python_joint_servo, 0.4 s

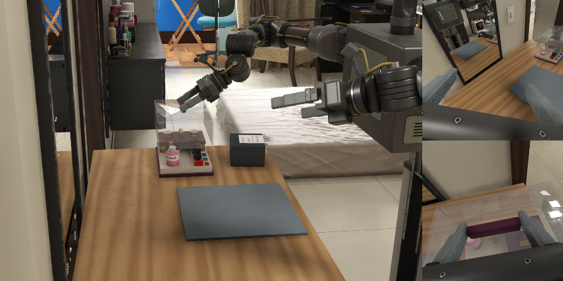R joints 89 62 -92 128 -55 -53 -40, 590 -345 1040, 85 -2 -53, -2 -100 -1, 80. L joints 19 72 33 126 -70 17 -106, 461 394 1244, 71 -62 -32, -70 -61 -38, 110. Torso joints 743. Base. Camera 801 1455 1577, -16 -93 -34, -99 16 1
right.servo_j([1.560, 1.085, -1.607, 2.232, -0.955, -0.919, -0.697])
right.gripper.move(0.080)
left.servo_j([0.331, 1.261, 0.582, 2.200, -1.223, 0.300, -1.843])
left.gripper.move(0.110)
torso.move(0.743)
base.move(0.000, 0.000, 0.000)

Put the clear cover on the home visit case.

right.servo_j([1.369, 1.117, -1.606, 2.192, -0.621, -0.996, -0.997])
right.gripper.move(0.070)
left.servo_j([0.327, 1.257, 0.590, 2.200, -1.228, 0.302, -1.846])
